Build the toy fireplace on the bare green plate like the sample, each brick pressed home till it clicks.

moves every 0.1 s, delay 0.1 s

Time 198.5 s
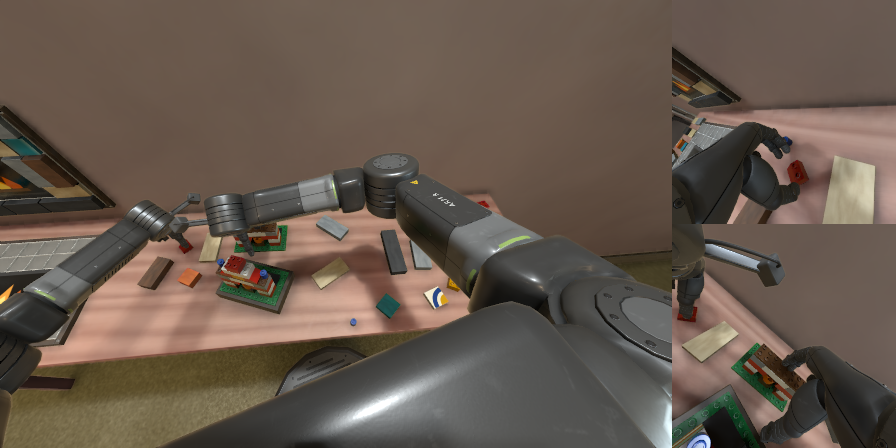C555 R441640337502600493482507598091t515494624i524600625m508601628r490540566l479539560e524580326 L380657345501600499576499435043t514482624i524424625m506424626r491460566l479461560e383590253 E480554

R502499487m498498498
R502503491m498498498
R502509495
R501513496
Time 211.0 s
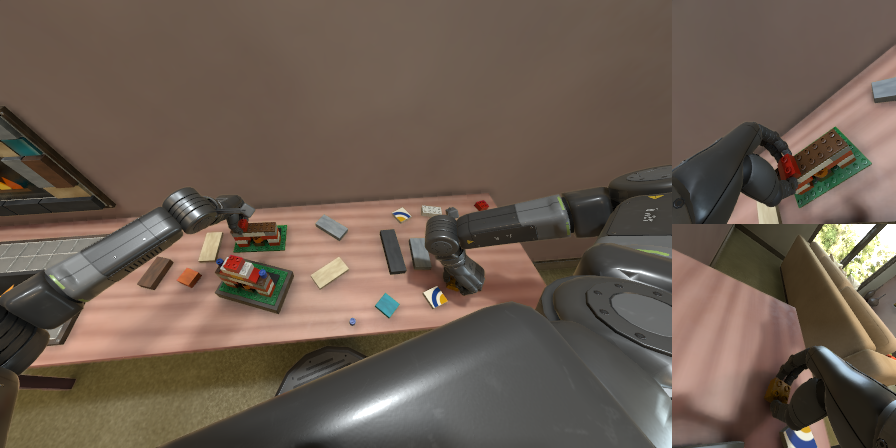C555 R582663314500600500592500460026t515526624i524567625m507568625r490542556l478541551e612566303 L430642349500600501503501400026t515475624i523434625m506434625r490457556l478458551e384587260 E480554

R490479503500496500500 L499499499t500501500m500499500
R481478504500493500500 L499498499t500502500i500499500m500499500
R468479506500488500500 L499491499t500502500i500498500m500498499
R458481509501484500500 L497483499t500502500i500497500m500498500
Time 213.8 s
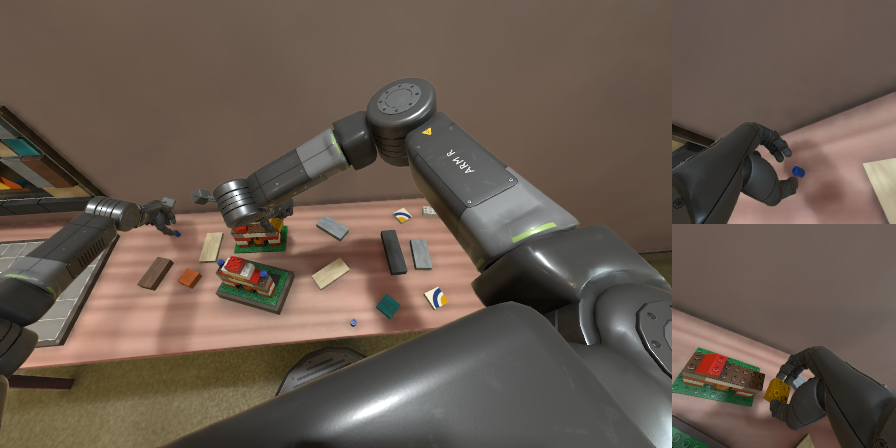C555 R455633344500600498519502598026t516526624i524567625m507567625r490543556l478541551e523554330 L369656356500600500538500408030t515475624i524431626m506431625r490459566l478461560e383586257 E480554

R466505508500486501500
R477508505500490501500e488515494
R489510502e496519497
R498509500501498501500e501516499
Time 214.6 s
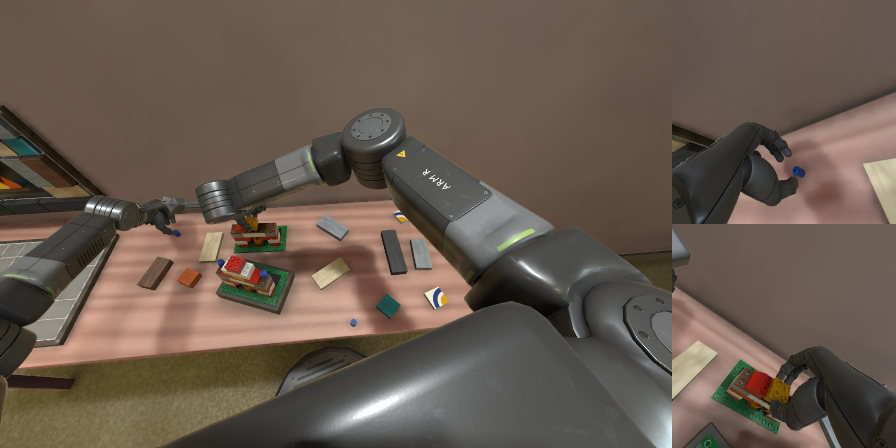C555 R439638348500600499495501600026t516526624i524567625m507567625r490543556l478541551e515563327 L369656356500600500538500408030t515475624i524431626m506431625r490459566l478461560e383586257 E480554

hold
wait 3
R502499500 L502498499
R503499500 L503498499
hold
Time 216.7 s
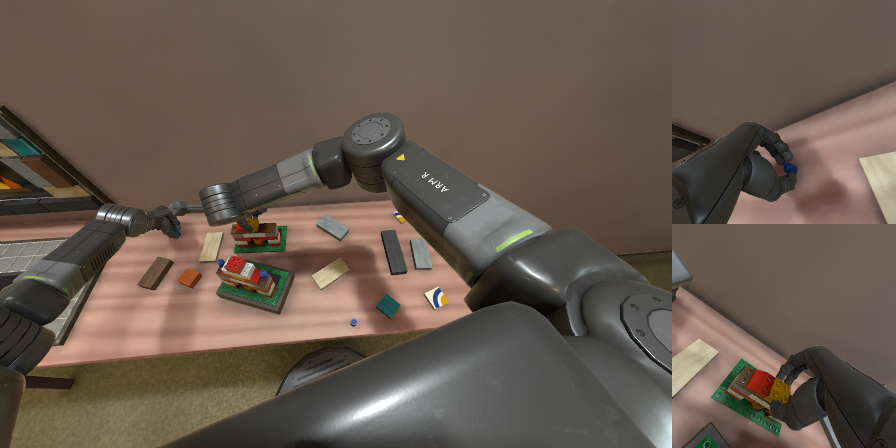C555 R439640348500600499494501600026t516526624i524567625m507567625r490543556l478541551e516564327 L369663356500600500538500408017t515469625i524438626m506437625r490459566l478461560e386589259 E480554

Lt500499500i500501500m500502500
Lt500497499i500503499m500502499r500500499l501500499
Lt500496499i500504499r500500497l501500497
Lt500497499i500503499
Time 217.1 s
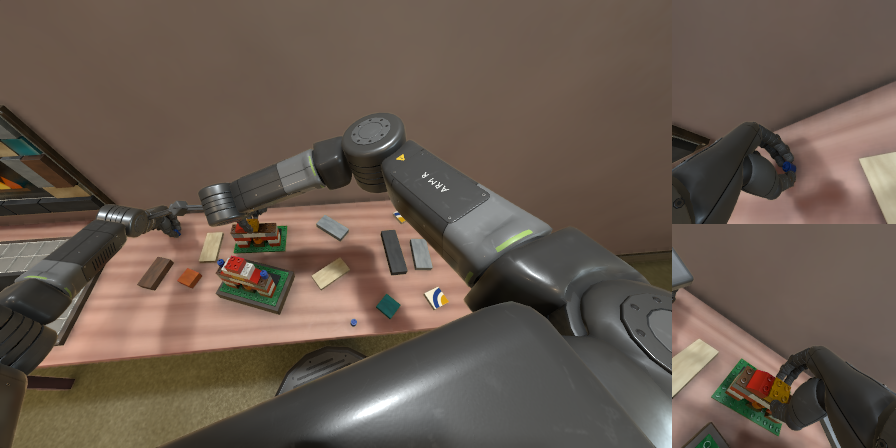C555 R439640348500600499494501600026t516526624i524567625m507567625r490543556l478541551e515564327 L369663356500600500538500408011t515466624i524441626m506440625r490459566l479461560e386589259 E480554

Lt500497499m500501500r500500497l500500498
Lr500500497l500499498
Lr500499498
hold
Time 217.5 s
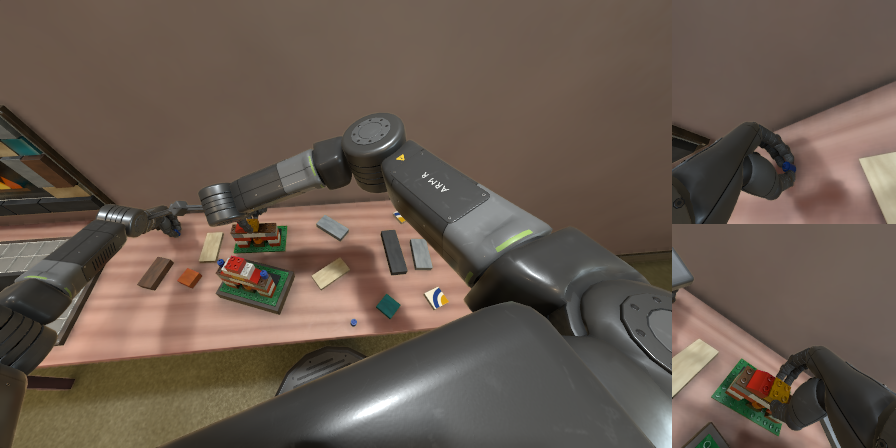C555 R439640348500600499494501600026t516526624i524567625m507567625r490543556l478541551e515564327 L369663356500600500538500408010t515466624i524442625m506440625r490460562l479461556e386589259 E480554

hold
R501501499t502523493i498487496m499488495 Lt501497500
R501503499t502524493
R501506499 Li499501500
R502508499e502511499 Lt501498499
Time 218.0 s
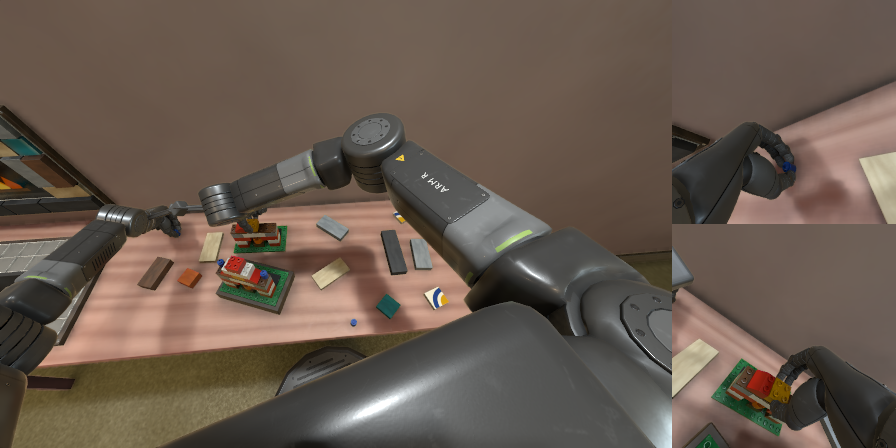C555 R438640348500600499494501600026t516526624i524567625m506567624r490543556l478541551e515564327 L369663356500600500538500408010t515466624i524442625m506440625r490459561l479460555e386589259 E480554

R502510499e502515498 Lt501499499r500500501l500500501
R502509499e502514498
L501499500i500501500m501500500r500501502l500501502
R502508499 Lm500499500
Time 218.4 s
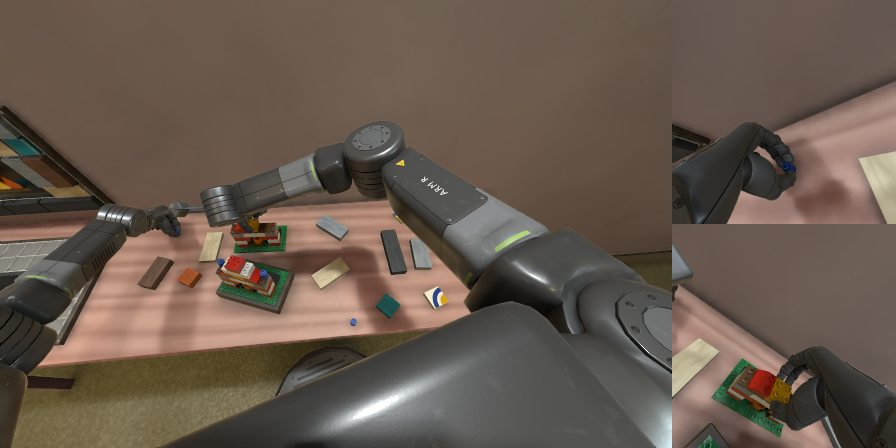C555 R438641349499600499494501600026t515526624i523566625m506566624r490543556l478541551e516568327 L369662356500600501538500408010t516466624i524442626m506440625r490459562l479460556e386589260 E480554

R502508499 Lt500498500m500501500
Rt502525492m500490497 Li500502499
R502507499t502519495i499491498m500493498 Lr499499499l500499499
R502503499t500507499i500497500m500497500
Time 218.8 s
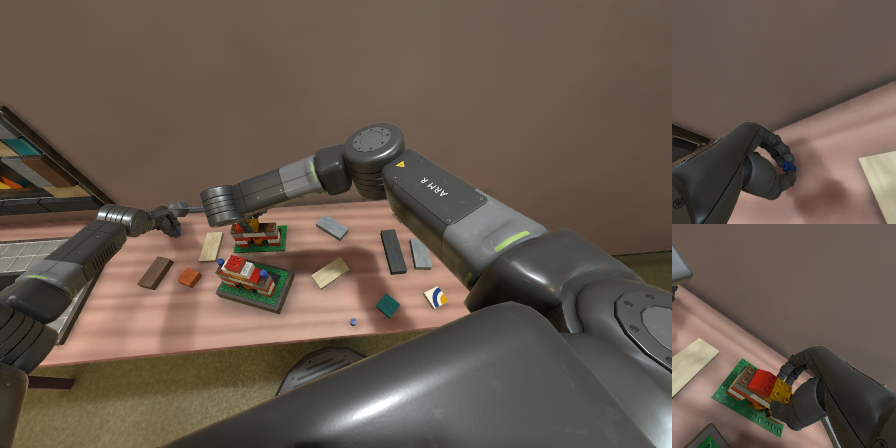C555 R438641349499600499494501600026t515525624i523566625m506566624r490543556l478541551e516568327 L369663356500600500538500408011t516466624i524442626m506440625r491460563l478461557e386589260 E480554

R502499499t500499500i500501500m499500500
R502498499t500499500i500501500m500501500 Lt500499500i500501500r500500501l501500501
R502497499t500498500i500501500m500501500 L502497499l501501501
R503492499t500498500i500502500m500502500 L503490498500501501500
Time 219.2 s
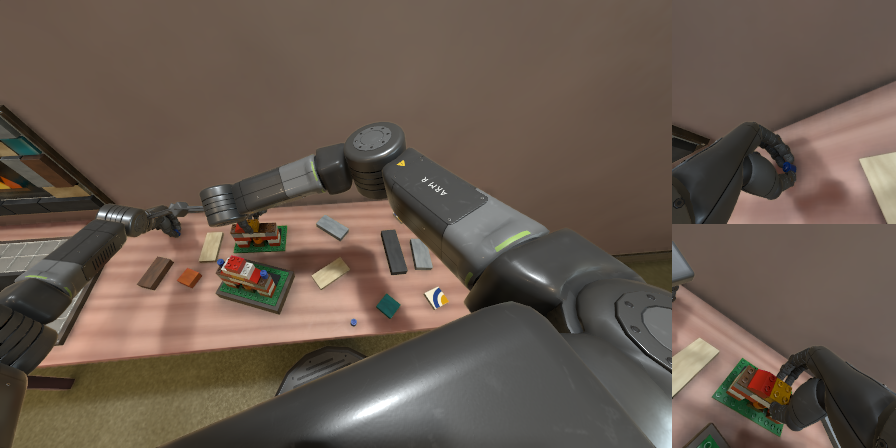C555 R438641348500600499494501600029t515523624i524568625m506568624r490543556l478541551e516567326 L369663356500600500538500408011t516467625i524442625m506441625r490459563l478460557e386589259 E480554

R504485499t500494500i500506500m500506500r500499501l500499501 L506482498m500499500r500500501
R511481500500502500500t500495500m500506500r500499502 L512476498i499500500l500500501
R521481501500504500500t500497500i500504500m500505501r500498506l500499504 L520473496500501500500
R536485503500507500500i500502500r500499504l501499504 L529473495500502500500
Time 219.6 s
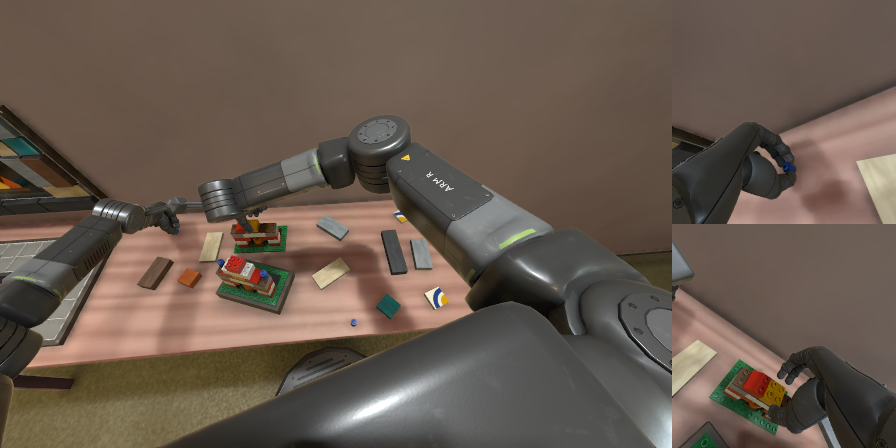C555 R440636348500600499495501600040t515518624i524573625m506573624r490542557l478541551e519565328 L371657356499600500537501407011t516467625i524442626m506440625r490459564l479461558e384587257 E480554

R548490505500510500500l501499506 L537472494501502500500e491491493
R555495505500512500500r500500502 L543473494501503500500e493492495
R557498505500512500500i500501500l501500504 L545474494500503500500r500501501e496494498
R558501505499512500500r500500502 L545476493500503499500e499497501
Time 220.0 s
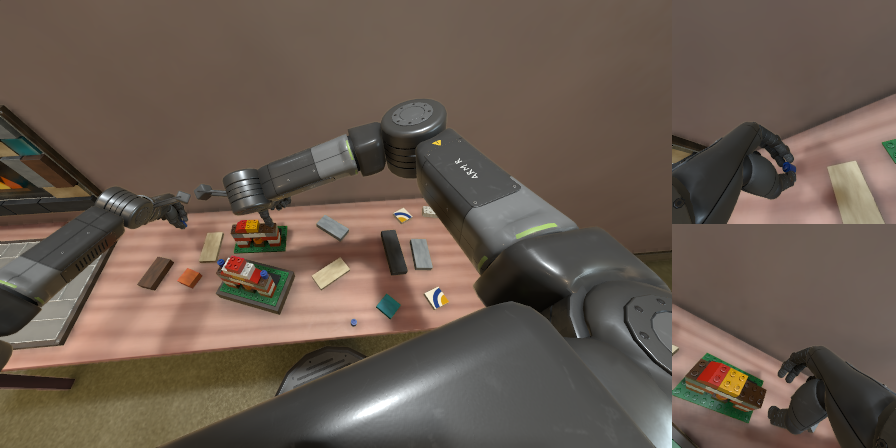C555 R458632350499600499508501600042t515518624i524575625m506575625r490541561l478539558e533561333 L386646354499600502534502406011t516467625i523442626m506439625r490459564l479461558e380583253 E480554

R557503505499512500500r500500502 L544477493501503499500e500497503
R558506505500513499500r500500502 L545480493501503500500
R558507505500512499500r500500502 L545484493500503500500
R558507505500512499500 L543487494500503500500
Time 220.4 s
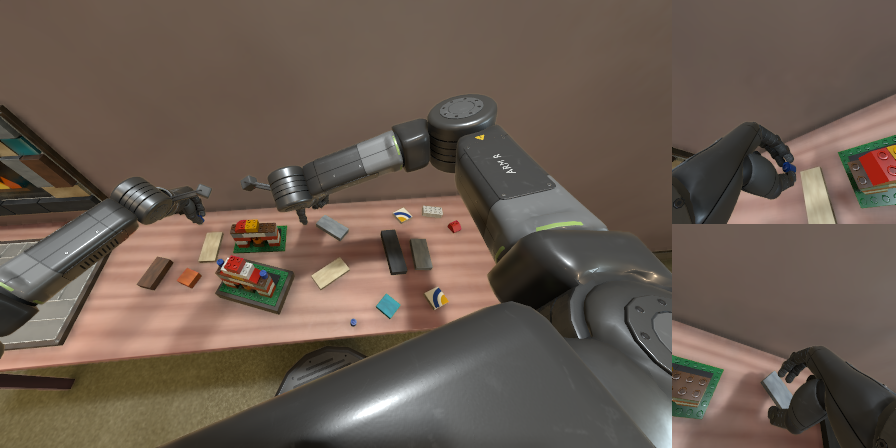C555 R482634352499600499526501597043t515518624i524576625m506575625r490541564l479539560e551561335 L404637351499600503530503405011t516467625i523442626m506439625r490460565l479461558e379582254 E480554

R558509505500512500500 L540491494500503500500
R558510504500512500500 L533499495
R557510504500512499500 L523505496500502500500t499499500
R557510505500512499500 L514509497
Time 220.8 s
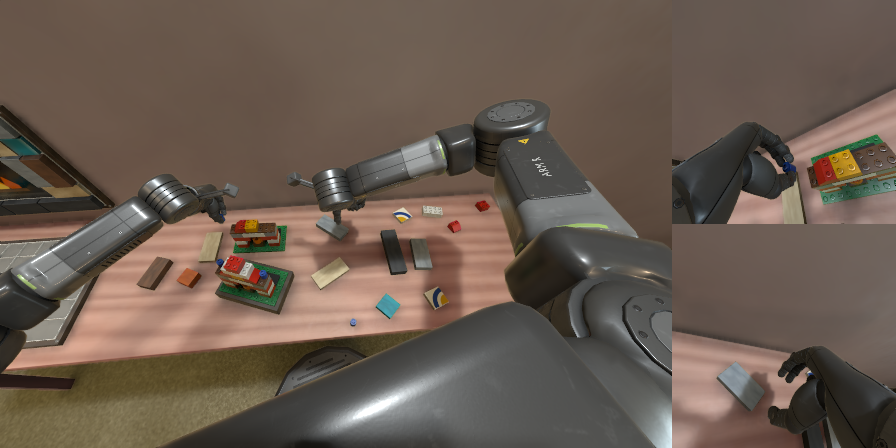C555 R506637355499600499543501590043t515518624i524576625m506575625r490541565l479539560e570561332 L420633349499600503527503404011t516467625i523442626m506439625r490460565l479461558e382584257 E480554

R557510505500513500500 L507511498
R556510504500512500500 L502508498t500499499m500501500
R556511504500512499500
R557511505500512499500
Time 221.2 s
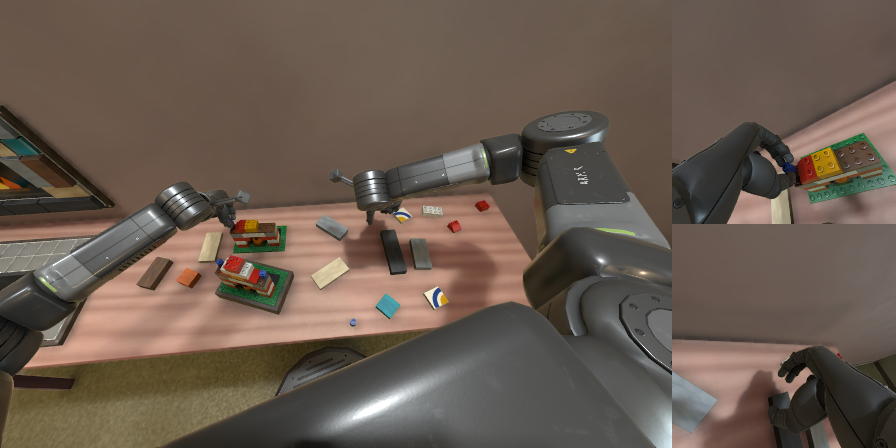C555 R530642357499600499558501581043t515518624i524576625m506575625r490541565l479539560e587562325 L424637348499600503526503403011t515467625i523442626m506439625r490460565l479461558e384586258 E480554

R558510505500513500500
R556510505501512500500
R556510504501512499500 Lt501498500
R556510504500512499500 Lr500499499
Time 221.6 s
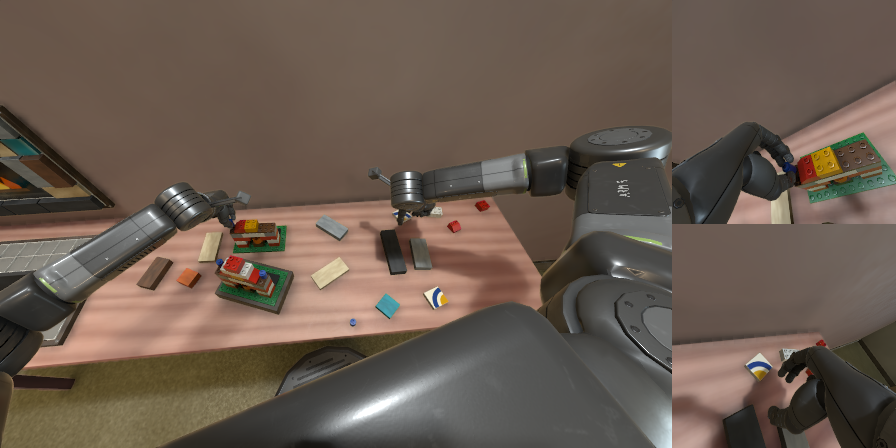C555 R555647360499600499572501570043t515518624i524576625m506575625r490541565l479539560e601562315 L424637348499600503526503403011t515467624i523442626m506440625r490460565l479461558e383586258 E480554

R556509504500512500500
R556509505500512500500
R554508505501512500500e513494486 Lt500499500
R548507504501511499500e510497488
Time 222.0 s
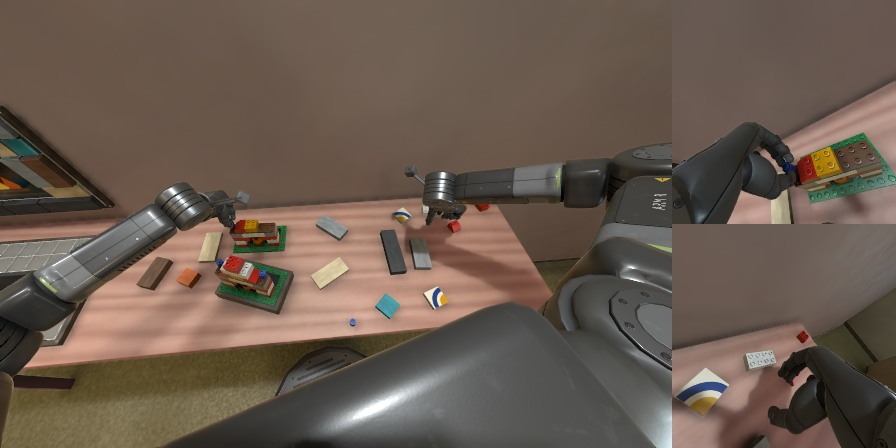C555 R579652362499600499583501556043t515518624i524576625m506575625r490541565l479539560e610561306 L424637348499600503526503403011t515466624i523442626m506440625r490459564l479461558e383586258 E480554

R540505503500509499500e508499490
R525504500500506499500e504500495
R512502500
R504501500
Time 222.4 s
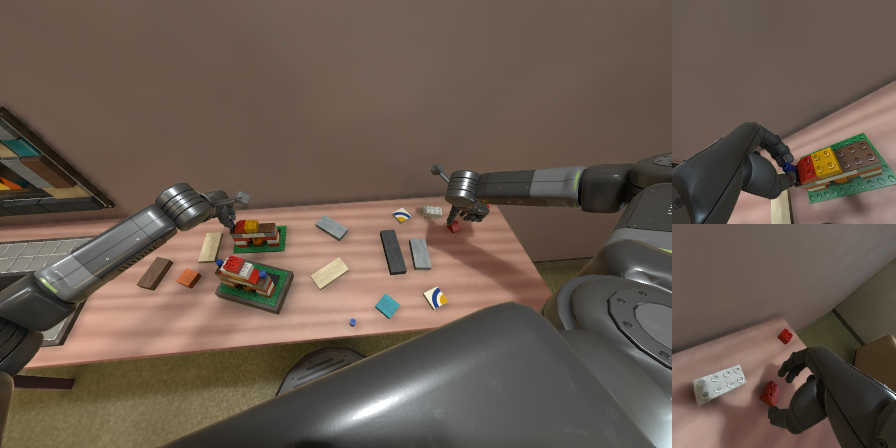C555 R596655364500600500590501544043t515518624i524576625m506575625r490541565l479539560e613560303 L423638348499600503526503403011t515467625i523442626m506440625r490459564l479461558e383586258 E480554

R502500499500500500500 Lr500500501
hold
L500499499
R499499499
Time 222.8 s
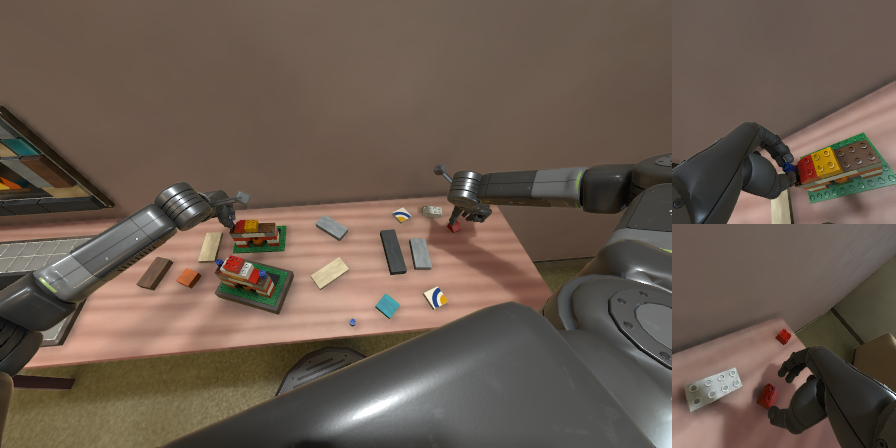C555 R597656364500600500590500544043t515518624i524576625m506575625r490541565l479539560e614560302 L423637348499600503526503403011t515467625i523442626m506440625r490459565l479461558e383586258 E480554

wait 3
R498498499 L499500499
R497498498 L498500499
hold
hold
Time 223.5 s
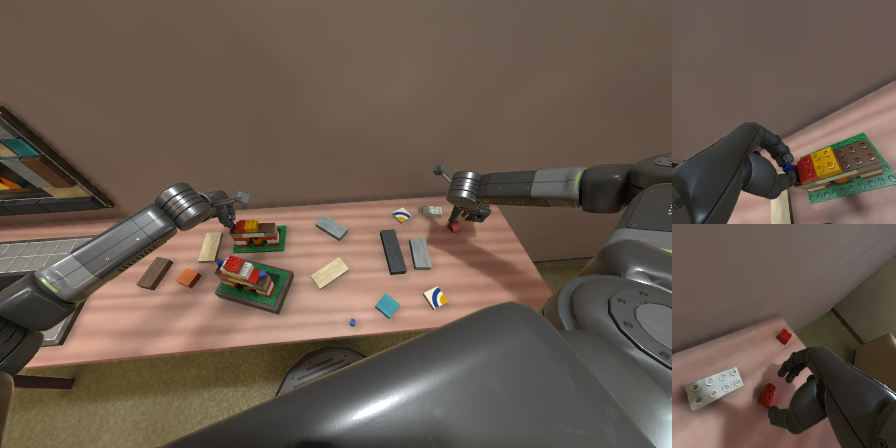C555 R597656364500600500590500544043t515518624i524576625m506575625r490541565l479539560e613561303 L423638348499600503525503403011t515467625i523442626m506440625r490459565l479461558e383586258 E480554

hold
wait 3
R499502499500501500500 L500500499
R499507500500502500500 L501501500
R499512500 L502503500e501499502
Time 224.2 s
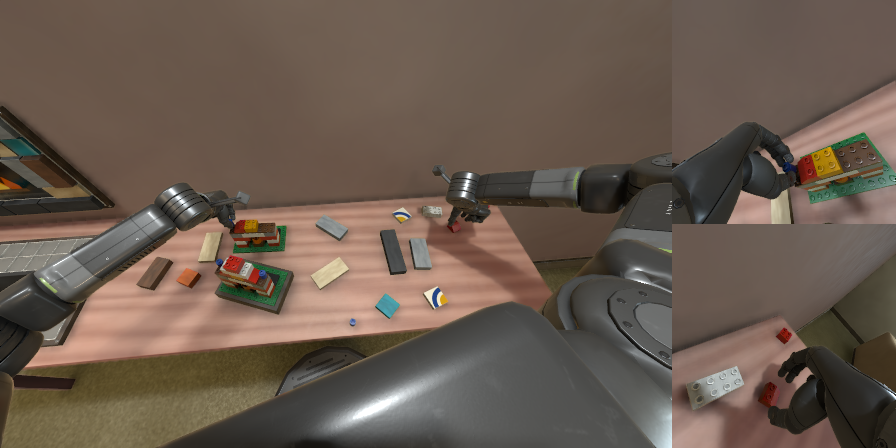C555 R596657364500600500590501543043t515518624i524576625m506575625r490541565l479539560e613561303 L423638349499600503526503403011t515467625i523442626m506440625r490459565l479461558e383586258 E480554

R499514499t500503500i500498500m501497500 L501503500
R499513499t500505500i500496500m501495500 L499503499
R500510499t500505500i500496500m500495500 L499504498t500497499
R500506499501500499500t500504500i500496500m500495500 L499504498t500491497i500504498m500504498r500500499
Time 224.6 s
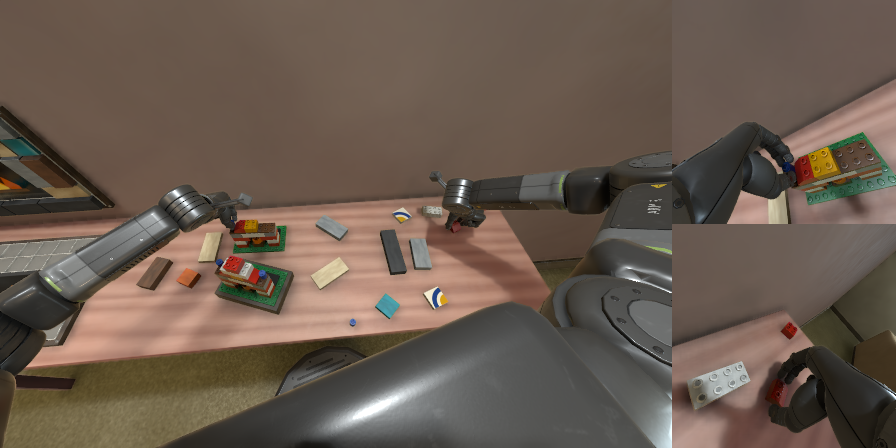C555 R596663364499600500591501542036t515521624i524573625m507572625r490541565l479539560e611563305 L424640349499600503525503403011t515467625i523442626m506440625r490459565l479461558e384586259 E480554

Rt500504500i500496500m500495500 L499504498t501484494i499508497m499508496r500500497l500500497
R499500499t500504500i500496500m500495500 L499504498t502480492i498510496m499510495l501500497
Rt500499500i500496500m499500500 L499503498r500500497
Rt500499500i500496501m500501500 L499503498t502482493r500500497l501499498
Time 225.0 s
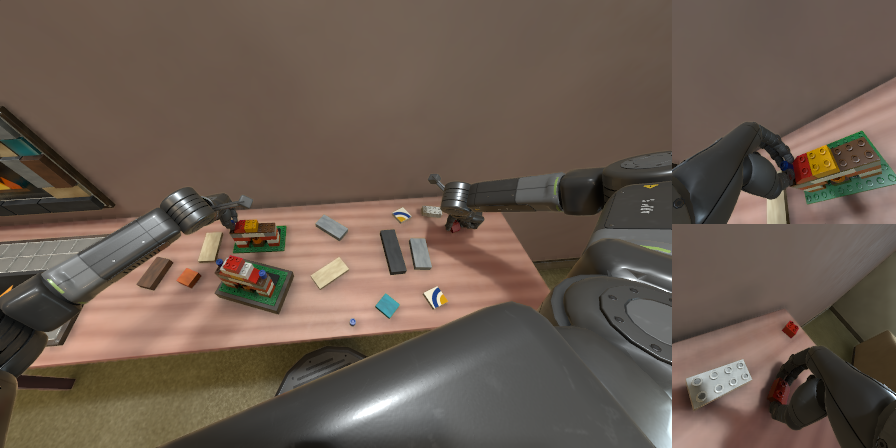C555 R596664364500600500591499542029t515524625i524569625m506568626r490541565l479539560e610564307 L424641349500600503526503403007t515463623i523443625m506441625r490459562l479461556e384587259 E480554

Rt500506499i500499500m500496499 Lm500510496l500499498
Rt501516496i499496498m500492497r500500498l500500498 Lr500500497l500500498
Rt502523494i499492497m500489496r500500497 Ll500500498
Ri499491497r500500497l501500497 Lt501487496i499507498m500508497
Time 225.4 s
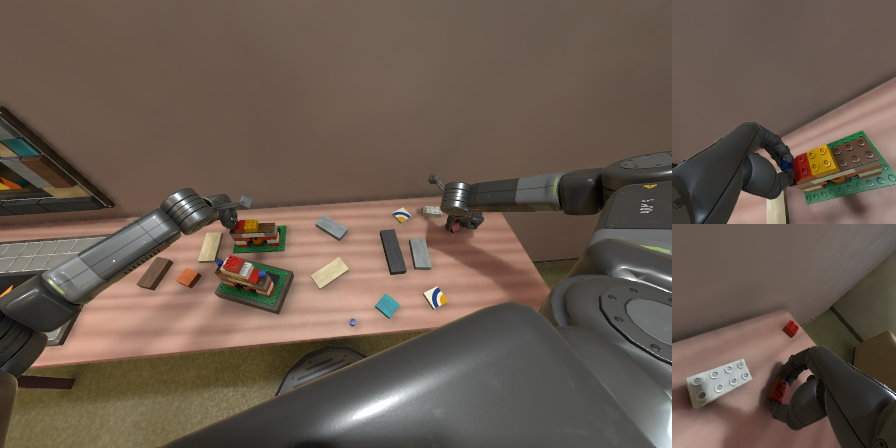C555 R596665364500600500591500542027t515525624i524568625m506567625r490541564l479539559e610564307 L424641349500600503526503403007t515463623i523443625m506441625r490459559l479460553e384587258 E480554

Rm499489496r500500497 L499501499500500500500t500495499i500502499m500503499r500500501l500499500
Rt501521494i499491498r500500497l501500497 L499500499t500501500i500499500m500499500l500500501
L499499499i500498500
Rr500501497l500500498 Lt500501500i500498500m500498500
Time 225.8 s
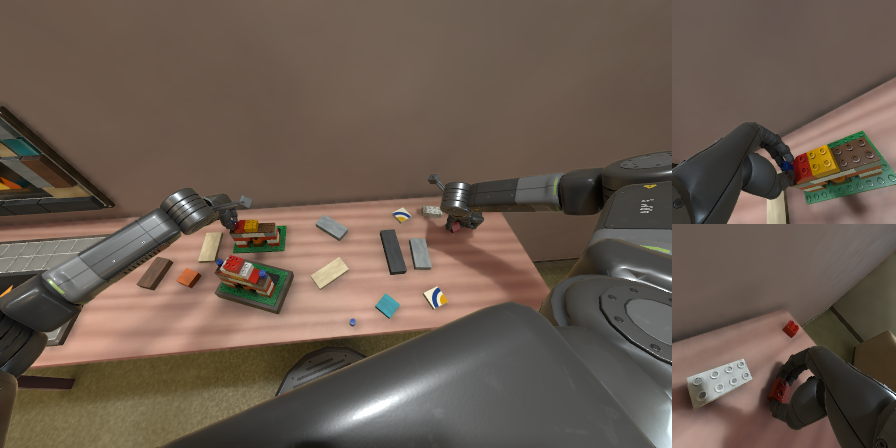C555 R596664364500600500591500542026t515526624i524568625m506567625r490540560l479540555e610564307 L424641349500600503526503403010t515465624i524442625m506439625r490460559l478460553e384587258 E480554

Rl500500498 L499497499t500502500i500498500m500498500
L499494499499500500500t500503500i499497500m500496500
Rr500501498l500501498 L499491499499500499500m500498500
L500489499498500499500t500498500i500502500m500503500r500500506l501501506
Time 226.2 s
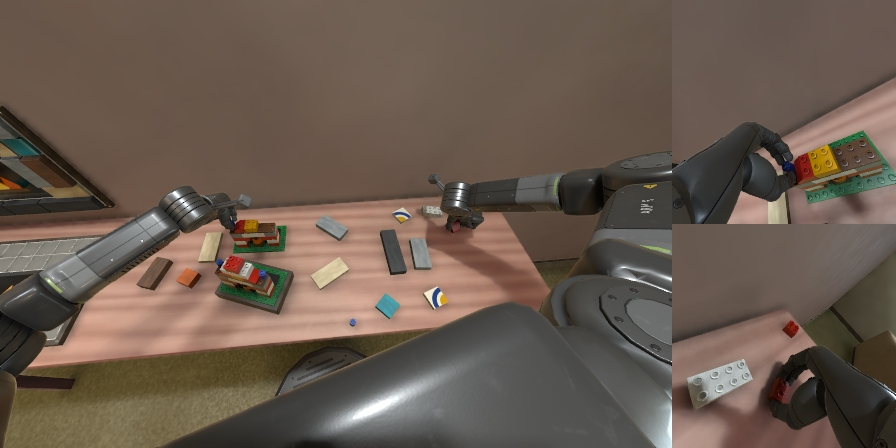C555 R596664364500600500591500542026t515526624i524567625m506567625r490541558l479540553e610564306 L423640349500600502526502403015t515468624i523439625m506436625r490460560l478460554e384587258 E480554

L499491498
Rr500501499l500501499 L499494499t500497500i501504500m500505500
Lt500497500i500504500m500505500
Lm500504500r500500501
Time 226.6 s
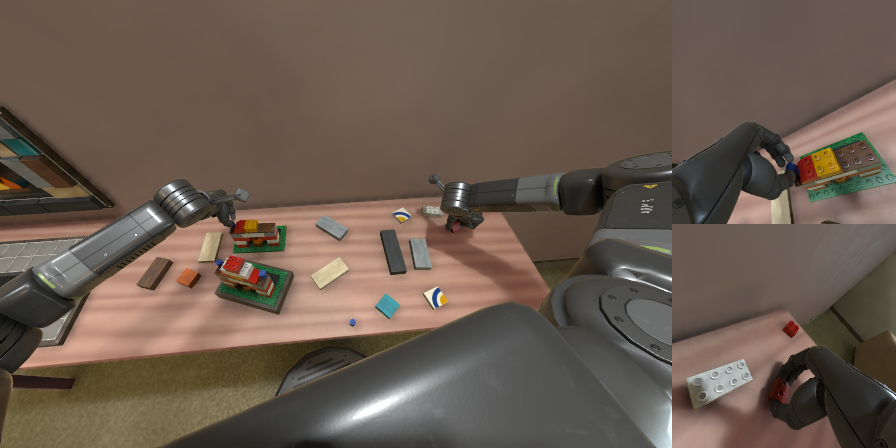C555 R596664364500600500591500542026t515526624i524567625m506567625r490542556l478541552e610564306 L423637348500600501526501403009t515465624i524442625m506441625r490460565l479461559e383585259 E480554

Li500501500m500501500
Lt501492498i499504499m500504498r500500498l500500498
L500501499t500501500i500499500m500501500r499500500l499500500
L500502499t500496499i500502499m500503499r500500499l500500499
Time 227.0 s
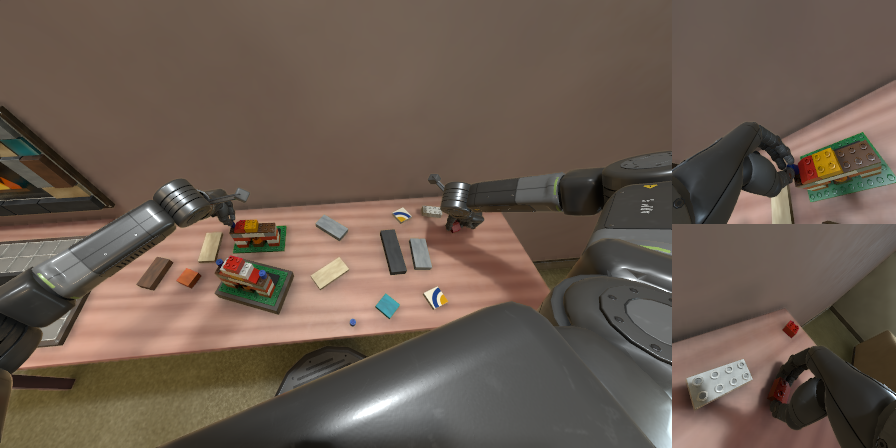C555 R596664364500600500591500542026t515526624i524567625m506567625r490543556l478541551e610564306 L423637348500600501526501403000t516460623i523446625m506445624r490460565l479461558e383585259 E480554

L500505498t500496499i500502499r500500497l500500498
L500507498t500496499i500502500
L500508498r500500497l501499497
L499508498t500497499r500500498
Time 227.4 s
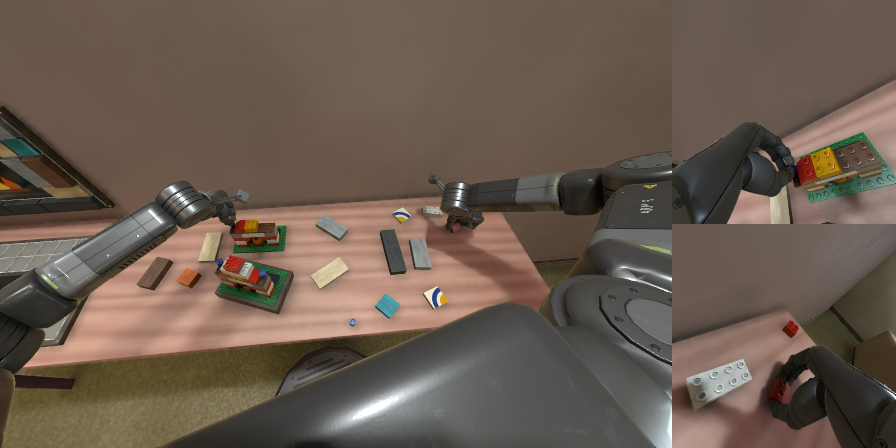C555 R596664364500600500591500542026t515526624i524567625m506567625r490543556l478541551e610564307 L423638349500600502526502403000t516460623i523447624m506446623r490460562l478461557e383586259 E480554

L499504498t500502500i500496500m500496501r500500499l501500500
L499500498t500511501i500489501m500488502r500500502l500500502
L499496498t499517501i500488500m500483502r500500504l500500503
L499491499t499515501i500486501m500484503r500500504
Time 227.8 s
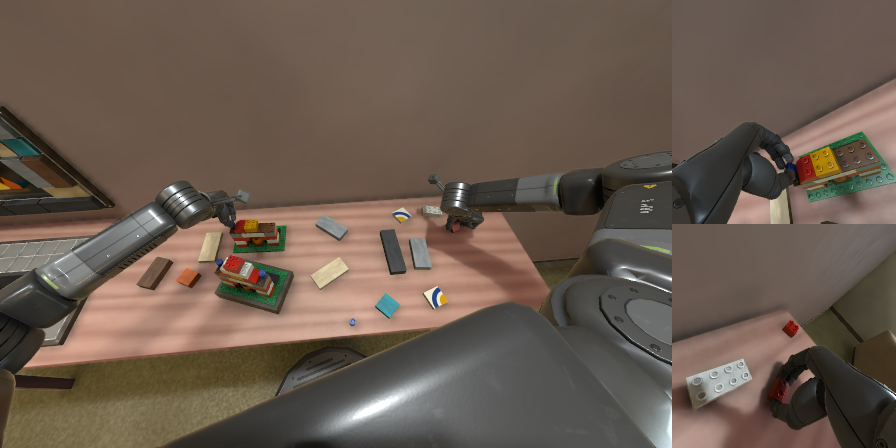C555 R596664364500600500591500542026t515526624i524567625m506567625r490543556l478541551e610564307 L423638349500600501526501403012t516467624i523439625m506440624r490460563l479460557e383586259 E480554

L499489499m500491500l500500502
L500489499t500503500m500497500
L500491499l500501501
L500493499
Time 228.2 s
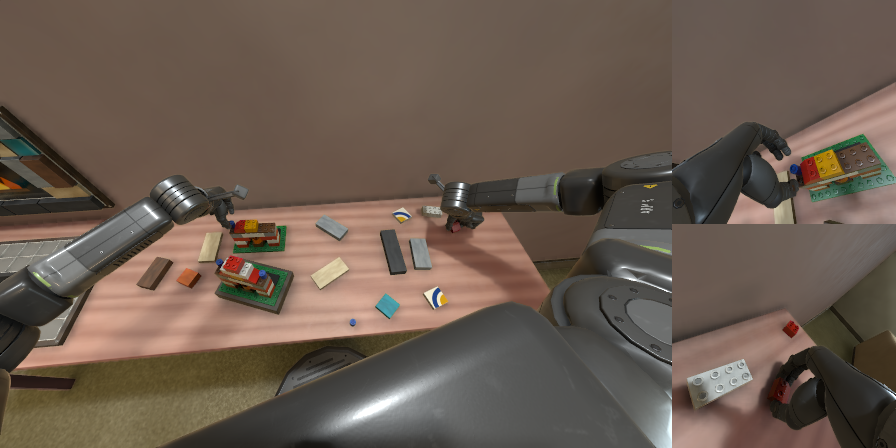C555 R596664364500600500591500542026t515526624i524567625m506567625r490543556l478541551e610564306 L423634348500600501526501403036t515478624i523428626m506427625r490460566l479460559e383585259 E480554

hold
hold
hold
R498488499 L503496499500501500500t500499500i500502500e500495503
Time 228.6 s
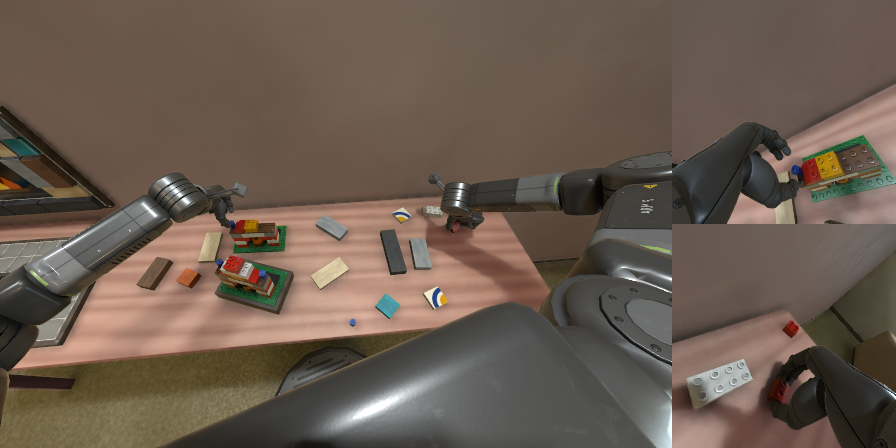C555 R596664364500600500591500542026t515526624i524567625m506567625r490543556l478541551e610564306 L423633348500600501526501403036t515478624i523428626m506427625r490460566l479461559e383584259 E480554

R494478498500499500500 L508493498500502500500t501494499i500504499m500503499
R484473497500497500500 L517491492500506500500t500498500i500503500m500502500
R473473496500494500500i499490497 L526491485500511500500t500497500i500502500
R462474495500491500500 L534490479500515500500t501491498i500505499m500504499r500500498l500499498
